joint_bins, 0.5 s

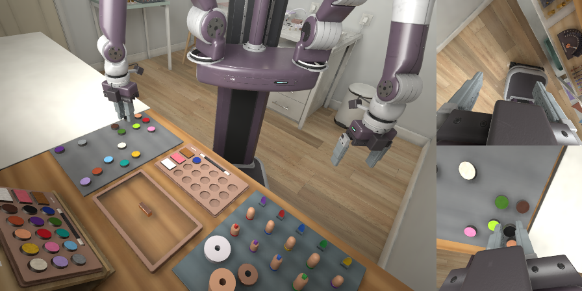R joints 59 21 34 112 -1 13 -39, 214 -450 788, -1 0 -100, -32 -95 0, 24. L joints 7 27 24 102 0 27 -7, 429 237 825, 0 0 -100, 0 -100 0, 94. Torso joints 635. Base. Camera 901 -189 1265, -76 7 -65, 2 100 8

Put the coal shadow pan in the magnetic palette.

52 111 126 142 127 133 172 1 128 128 128 128 128 128 128 255 128 128 128 128
